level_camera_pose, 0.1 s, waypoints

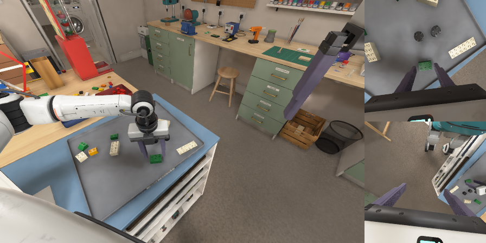R 269 180 183, 0 100 0, -94 0 34, 128. L -112 515 328, 0 100 0, 99 0 12, 61. Base. Head 20 45. Camera 1368, 0 71 71, 100 0 0
R567545296500600500406500534128 L472629332500600500599500512061 B500500500 E500500

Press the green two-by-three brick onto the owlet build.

E499500
